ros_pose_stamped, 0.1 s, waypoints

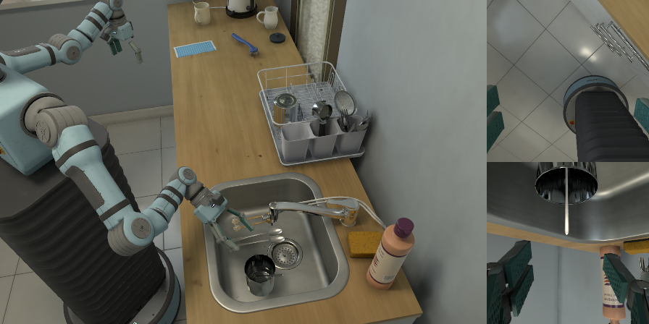R 207 -579 234, 1 -84 -54, 100 1 1, 70. L 552 212 364, 0 0 -100, 0 -100 0, 120. Camera -233 -958 1189, 52 42 -74, 58 -81 -5
right_pose: {position: {x: 0.2065, y: -0.5792, z: 0.2336}, orientation: {x: 0.620, y: 0.622, z: -0.335, w: 0.341}}
right_gripper: {position: 0.0704}
left_pose: {position: {x: 0.5520, y: 0.2116, z: 0.3640}, orientation: {x: -1.000, y: 0.000, z: 0.000, w: 0.000}}
left_gripper: {position: 0.1200}

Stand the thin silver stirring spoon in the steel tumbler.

right_pose: {position: {x: 0.2068, y: -0.5691, z: 0.2556}, orientation: {x: 0.623, y: 0.617, z: -0.339, w: 0.341}}
left_pose: {position: {x: 0.5523, y: 0.2118, z: 0.3639}, orientation: {x: -1.000, y: 0.000, z: 0.000, w: 0.000}}
